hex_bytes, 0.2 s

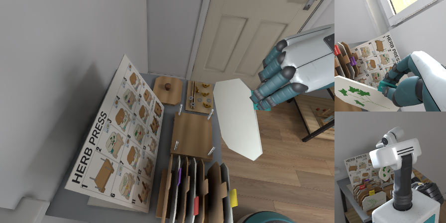R 185 205 186, -17 95 25, -92 -6 -39, 0, tips 16 40 124, 23 54 125, 8 53 125, -10 43 56, -22 42 51. Base. Camera 608, 6 80 59, 100 -8 0

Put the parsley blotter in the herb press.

79F7678828A25F05C9FFF800800800800800800800800800800800800800800800800800800
